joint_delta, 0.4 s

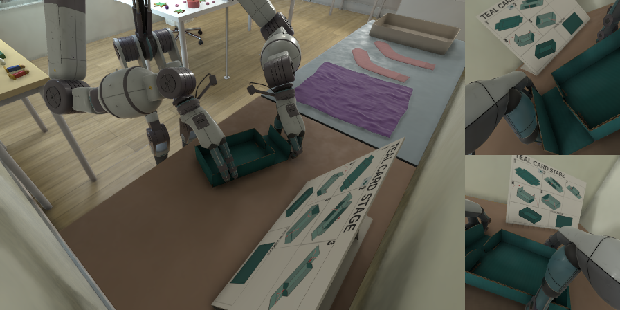R joints 36 25 -31 114 6 -74 55, 679 -90 39, 14 22 -96, 97 -20 10, 119, tips 21 -23 146, 30 132 153, 5 129 154. L joints 51 35 -46 102 21 -65 40, 731 129 0, 5 -2 -100, -99 16 -6, 25, tips 23 -27 133, 25 -90 135, 8 -54 93. Torso joints 496. Base. Camera 1135 -379 596, -57 41 -71, 57 82 2

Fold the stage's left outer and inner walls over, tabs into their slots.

R501499500497503499499499t500502501i500494502m500500500 L503496500509496488504501t502501500i500500499m500500500 B500500500
